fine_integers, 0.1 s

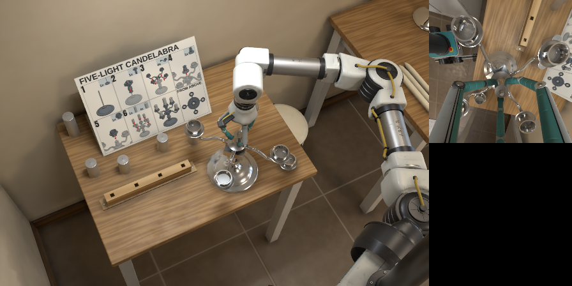R 552 -216 216, 2 0 -100, 82 -58 1, 26, tips 0 -18 199, 18 11 199, -17 10 199. Base. Camera 100 443 1552, 32 -39 -86, -73 -69 4
55177,-21591,21604,27833,14387,228,2563,0,-1766,19878,1784,1061,19912,-1655,981,19919,0,0,0

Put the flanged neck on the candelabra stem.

55209,-21623,21561,27830,14394,231,2118,0,-1770,19899,1744,1019,19903,-1590,946,19909,-3,-12,1
